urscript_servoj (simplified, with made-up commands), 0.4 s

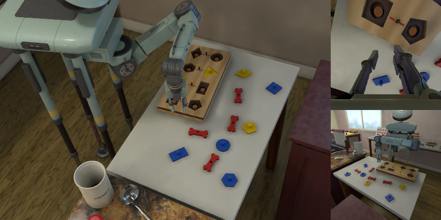R joints -42 109 68 130 -119 -93 -19, 512 -158 98, 0 1 -100, 96 28 0, 35. Torso joints 618. Base. Camera 849 -1255 1501, -22 59 -78, 97 22 -10
servoj([-0.7331, 1.9079, 1.1950, 2.2684, -2.0721, -1.6301, -0.3248])
rq_move(180)
set_torso([0.618])
set_base([0.000, 0.000, 0.0000])

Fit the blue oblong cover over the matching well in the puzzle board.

servoj([-0.4081, 1.9121, 1.3426, 2.0827, -1.9751, -1.5889, -0.3805])
